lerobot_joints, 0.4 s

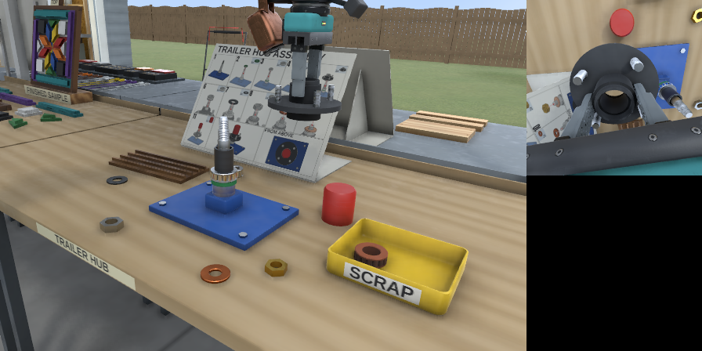R joints 27 10 82 0 88 -129, 685 -324 219, 0 0 -100, -98 -20 0, 56. Base. Camera 77 -719 325, 73 58 -36, 63 -77 3
{"j1.pos": 27.4, "j2.pos": 10.1, "j3.pos": 81.5, "j4.pos": -0.1, "j5.pos": 88.2, "j6.pos": -128.9, "grip.pos": 51, "forward.pos": 0.0, "left.pos": 0.0, "turn_left.pos": 0.0}

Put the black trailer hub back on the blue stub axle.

{"j1.pos": 27.9, "j2.pos": -1.1, "j3.pos": 91.3, "j4.pos": 0.0, "j5.pos": 89.7, "j6.pos": -124.2, "grip.pos": 42, "forward.pos": 0.0, "left.pos": 0.0, "turn_left.pos": 0.0}
